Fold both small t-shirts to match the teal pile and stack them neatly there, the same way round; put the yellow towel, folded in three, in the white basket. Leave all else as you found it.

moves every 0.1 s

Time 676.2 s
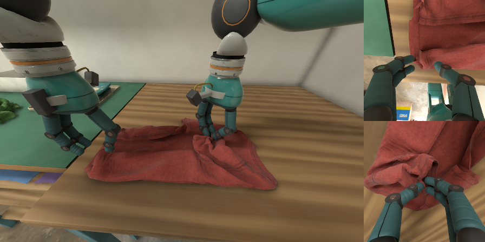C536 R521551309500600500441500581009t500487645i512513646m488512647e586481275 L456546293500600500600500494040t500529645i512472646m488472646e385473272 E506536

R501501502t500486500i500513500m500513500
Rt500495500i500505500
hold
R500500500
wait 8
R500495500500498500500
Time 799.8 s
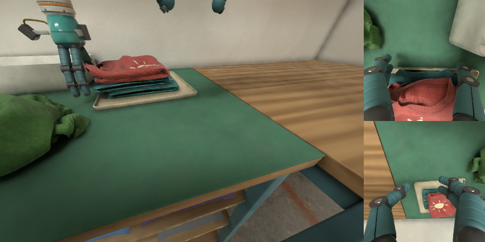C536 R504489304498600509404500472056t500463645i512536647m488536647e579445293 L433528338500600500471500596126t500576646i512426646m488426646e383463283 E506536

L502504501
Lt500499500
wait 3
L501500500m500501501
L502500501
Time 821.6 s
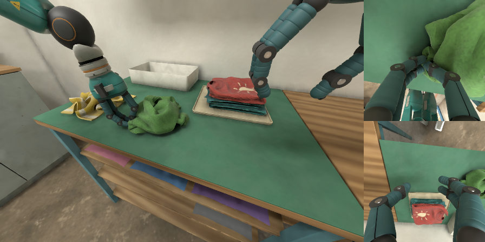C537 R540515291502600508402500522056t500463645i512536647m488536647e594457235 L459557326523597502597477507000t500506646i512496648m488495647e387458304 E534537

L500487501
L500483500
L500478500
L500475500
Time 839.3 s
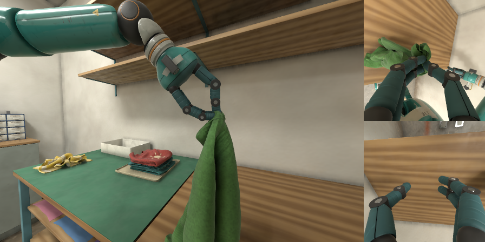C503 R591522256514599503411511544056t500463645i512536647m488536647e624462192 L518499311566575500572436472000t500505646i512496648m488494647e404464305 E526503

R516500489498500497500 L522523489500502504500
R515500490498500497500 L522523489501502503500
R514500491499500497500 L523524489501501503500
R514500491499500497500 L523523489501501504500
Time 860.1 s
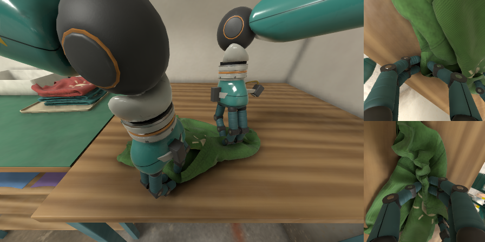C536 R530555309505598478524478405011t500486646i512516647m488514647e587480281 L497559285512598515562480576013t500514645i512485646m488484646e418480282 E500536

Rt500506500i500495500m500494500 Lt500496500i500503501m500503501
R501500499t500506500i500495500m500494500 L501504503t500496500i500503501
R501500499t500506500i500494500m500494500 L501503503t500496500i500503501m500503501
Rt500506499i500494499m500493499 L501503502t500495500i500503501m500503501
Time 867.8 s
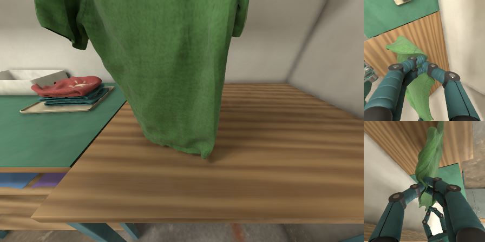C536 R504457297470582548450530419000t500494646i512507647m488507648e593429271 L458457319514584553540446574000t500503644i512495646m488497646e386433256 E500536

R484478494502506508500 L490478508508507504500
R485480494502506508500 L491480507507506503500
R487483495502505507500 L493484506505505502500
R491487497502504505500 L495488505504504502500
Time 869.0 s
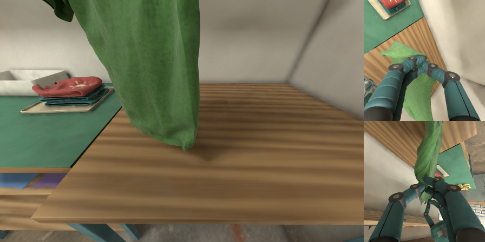C535 R496446294465576555437525426000t500494646i512506647m488507648e587423270 L454446323517578561552441561000t500503644i512495646m488497646e385432254 E500535

E526425
E535401
E537395
E532411
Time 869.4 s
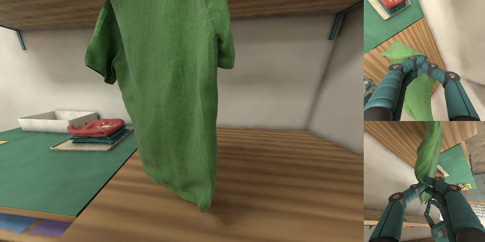C515 R505455293473576559428525435000t500494646i512506647m488507648e592432258 L466455327524578558559441554000t500503644i512495646m488497646e389441267 E507514

E520442
hold
hold
hold
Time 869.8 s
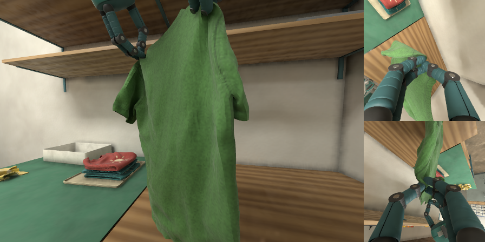C503 R509460293477576561424525440000t500494646i512506647m488507648e594437252 L474460330528578556563441550000t500503644i512495646m488497646e392446275 E511503

hold
hold
hold
hold
B502500500
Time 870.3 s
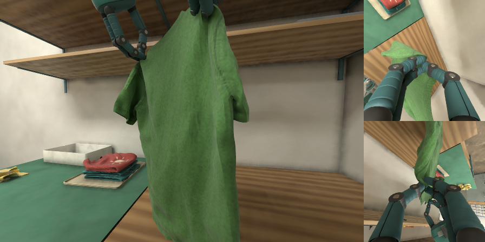C503 R509460293477576561424525440000t500494646i512506647m488507648e594437252 L474460330528578556563441550000t500503644i512495646m488497646e392446275 E511503

B511497500
B525492499
B537487499
B542486499
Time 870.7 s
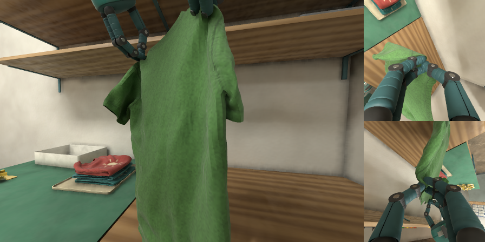C503 R509460293477576561424525440000t500494646i512506647m488507648e593437250 L474460330529577556563440550000t500503644i512495646m488497646e391446273 E511503

B538487499
B525492499
hold
hold
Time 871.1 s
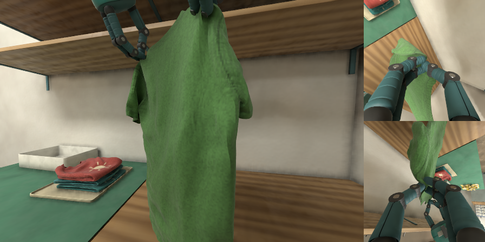C503 R509460293477576561424525440000t500494646i512506647m488507648e594437251 L474460330528578556563441550000t500503644i512495646m488497646e392446275 E511503

hold
hold
hold
hold
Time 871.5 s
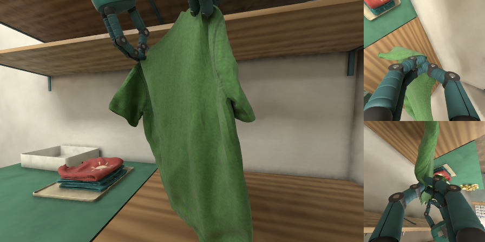C503 R509460293477576561424525440000t500494646i512506647m488507648e594437251 L474460330528578556563441550000t500503644i512495646m488497646e392446275 E511503

hold
hold
hold
hold
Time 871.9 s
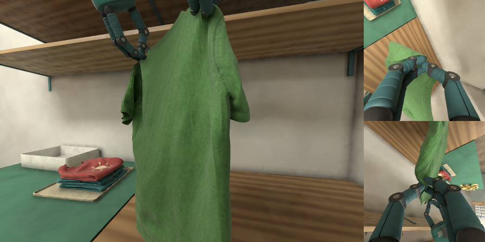C503 R509460293477576561424525440000t500494646i512506647m488507648e594437252 L474460330528578556563440550000t500503644i512495646m488497646e392446275 E511503

L500500501
hold
L500499499
R498499499 L500500500
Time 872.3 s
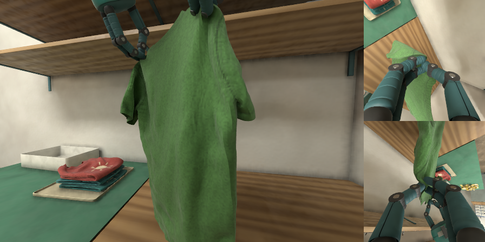C503 R509460293477576561424525440000t500494646i512506647m488507648e594437252 L474460330528578556563441550000t500503644i512495646m488497646e392446275 E511503

R495500499499501501500 L498500502500502501500
R491500499498503502500 L495500505501503502500
R487500499497504504500 L493500506501504503500
R483500499496505505500 L491501508501506504500
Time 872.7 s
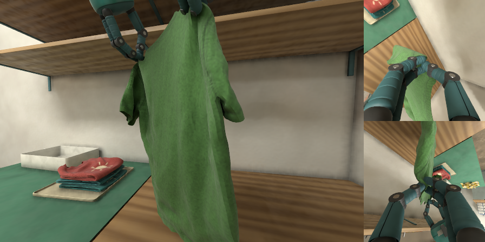C503 R505460292476577559420520443000t500494646i512506647m488507648e591436253 L472460332529578556567442546000t500503644i512495646m488497646e392446275 E511503

R479501499495506505500 L490501509500508505500
R476501498494507506500 L489501510500508506500
R475500498494507506500 L489501510501508506500
R476500498494507506500 L490501510501508506500
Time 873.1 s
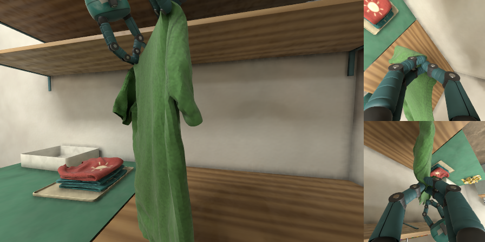C503 R495460292476580555414508450000t500494646i512506647m488507648e582435257 L467460336529580553577448537000t500503644i512495646m488497646e391447275 E511503

R476501499494507507500 L490501509501508505500
R475501499494508507500 L491501508501509505500
R475501500494507506500 L491501508501509506500
R475501500495507506500 L492501507501508506500
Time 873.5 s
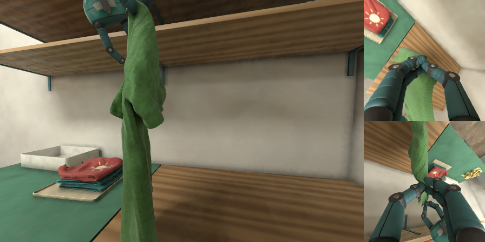C503 R484461292474583550409496460000t500494646i512506647m488507648e572434260 L463461339528582550585454526000t500503644i512495646m488497646e390448275 E511503

R476501500495507507500 L493501507501508506500
R476501500494507507500e480497502 L493501506501509506500
R475501501494508506500 L493501506501509505500
R473500502494509505500 L493501506501509505500
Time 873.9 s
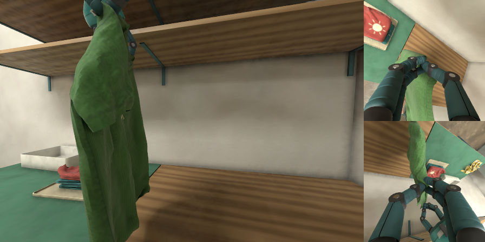C503 R473462292472584546405484472000t500494646i512506647m488507648e563433261 L460461342528584547591461515000t500503644i512495646m488497646e390449275 E511503

R470501503493509505500 L493502505501510505500
R469501503493509505500 L494502505501510504500
R468501503493509505500 L494501505501510504500
R468501503494509505500 L494500505501510504500
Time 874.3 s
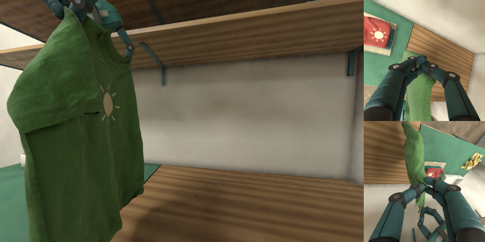C503 R460462293472587540404475487000t500494646i512506647m488507648e549433262 L457462344529585544595467500000t500503644i512495646m488497646e391450276 E511503

R469501503494509505500 L494501504501510505500
R472501503494509505500 L495502503501510505500
R476501503493509505500 L497502503501510504500
R481502502493509505500 L497502503501510504500
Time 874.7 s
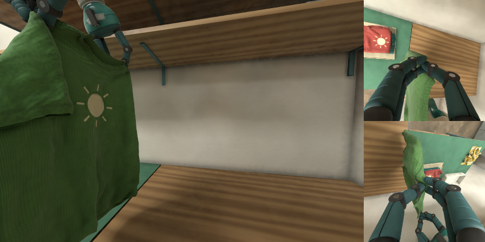C503 R448463294471589535405468503000t500494646i512506647m488507648e536434261 L455463345530586540595474486000t500503644i512495646m488497646e391450277 E511503

R486503502494509505500 L498503502501510505500
R491504501494508504500 L500505501500509504500
R498507500496504502500 L502508501499505502500
R503512499497501500500e503502503 L505513500498502501500
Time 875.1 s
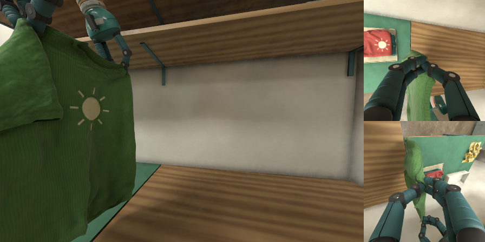C503 R446466295471590531407465514000t500494646i512506647m488507648e532436260 L455466345530588537595478476000t500503644i512495646m488497646e392451278 E511503

R507519499497500498500 L509519499497501501500
R509522498497500498500 L510522498497500501500
R510522498498500498500 L510522499497500500500
R510519498498500498500 L510519499
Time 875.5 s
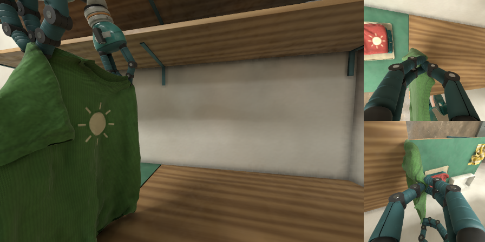C503 R449475294473592528406468515000t500494646i512506647m488507648e535439263 L460475345529590533595478476000t500503644i512495646m488497646e393454279 E511503

R509515497 L508515499499500500500
R507510498499500499500 L505510499
R504505499 L503505499
hold
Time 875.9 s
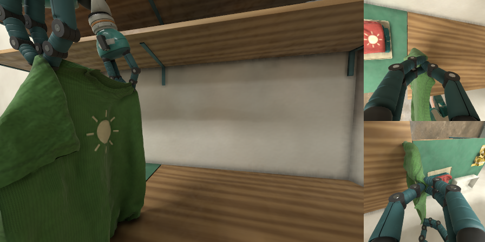C503 R452478294475593527406470516000t500494646i512506647m488507648e538441265 L462478344529590532595478477000t500503644i512495646m488497646e393456280 E511503

hold
hold
hold
E500503
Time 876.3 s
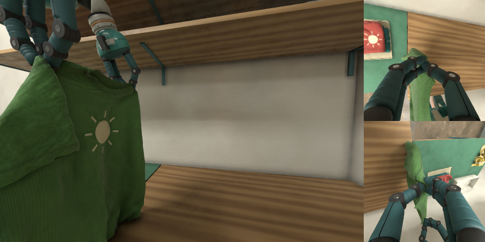C503 R452478294475593527406470516000t500494646i512506647m488507648e538441265 L462478344529590532595478477000t500503644i512495646m488497646e393456280 E511503

E498522
E495551
E491578
E490590
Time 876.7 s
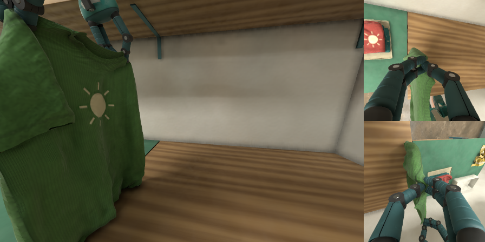C516 R450473292474593527406470513000t500494646i512506647m488507648e537436265 L459473342528590533595478479000t500503644i512495646m488497646e391450277 E510515

E491580
E494552
hold
hold
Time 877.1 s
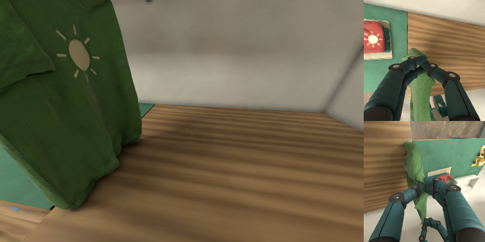C529 R449467291473593526405470511000t500494646i512506647m488507648e536430267 L456467342527590534596478482000t500503644i512495646m488497646e390445275 E509528

hold
hold
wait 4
R503503499 L504503500499500500500
R508506498499500499500 L508507500
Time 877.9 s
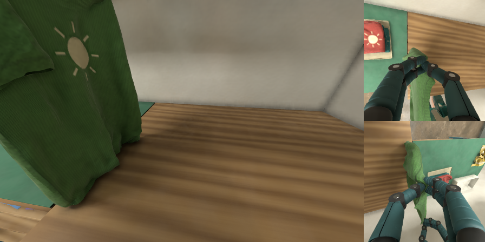C529 R449468291473593526405470511000t500494646i512506647m488507648e537430267 L456468342527590533596478482000t500503644i512495646m488497646e391445275 E509529

R514510498498500498500 L513511499499501500500
R518514497498500497500 L518514498499501500500e507501506
R521518496498500496500 L523518497498500501500
R524520496498500496500 L525520497498500500500
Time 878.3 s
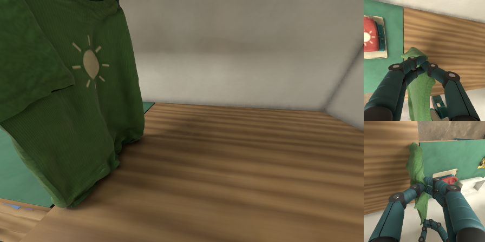C529 R456473290477594524404474511000t500494646i512506647m488507648e543433269 L463473341527591531596478482000t500503644i512495646m488497646e393445277 E509529

R526522496498501496500 L526522497498500500500
R526523496498501496500e520506505 L526523497498500500500
R525523495497500495500 L526523497498501500500
R525522495497500496500 L525523497498501500500
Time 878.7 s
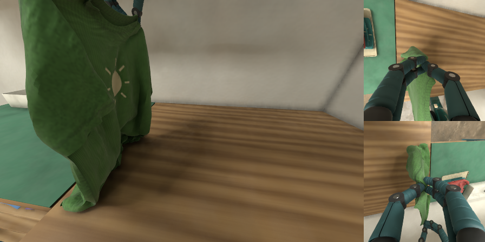C529 R467483288483596521403480513000t500494646i512506647m488507648e551436272 L475483339527592528596477482000t500503644i512495646m488497646e399449282 E509529

R525522496497500496500 L525522498498500500500
R524523496497500496500 L525523497498500500500
R524524496497500496500 L525524497497500501500
R524524496498500496500 L524524497
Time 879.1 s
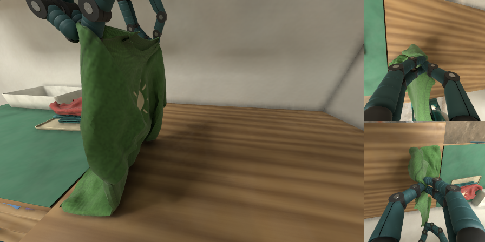C529 R478493286488598517402486513000t500494646i512506647m488507648e559441274 L485493338527593524596477483000t500503644i512495646m488497646e406453287 E509529

R524524496498500496500 L524524497498501500500
R523524496497501496500 L524524497498501500500
R523524496497501496500 L524524498497500500500
R523524496498500496500e514508500 L524525498
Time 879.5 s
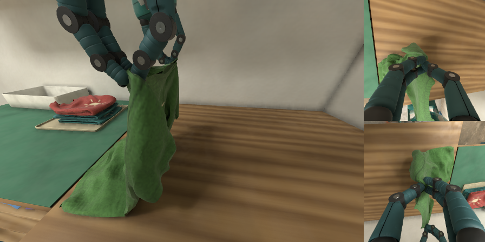C529 R488503285494599514401492515000t500494646i512506647m488507648e566446274 L496503337526594521596477483000t500503644i512495646m488497646e414458291 E509529

R524525496498500495500 L524525497498500500500
R523524496497500496500 L524524497498501500500
R524524496497500496500 L524524497498501500500
R524524496498500496500 L524524497498500500500
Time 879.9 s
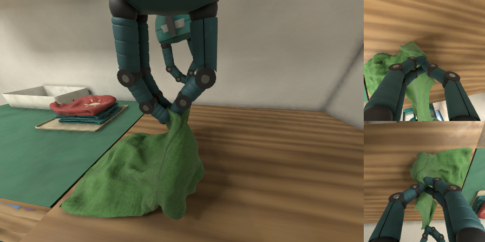C529 R498514283500599511401499515000t500494646i512506647m488507648e573450274 L506514335526595517596477483000t500503644i512495646m488497646e423463293 E509529

R523524496498500496500 L524524497498500500500
R523524496498501497500 L524524497498500500500
R524524496498501497500 L524524497
R524524496498500497500 L524524497499500500500
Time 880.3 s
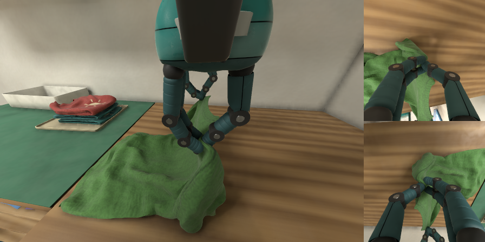C529 R509525282505600508401504515000t500494646i512506647m488507648e580456273 L516525334526595515596476484000t500503644i512495646m488497646e432469295 E509529

R524523496498500497500 L524524497499500500500
R524524496498500496500 L524524497498500500500
R524524496498500496500 L524524497
R524524496498500497500e513508495 L525524498499501500500
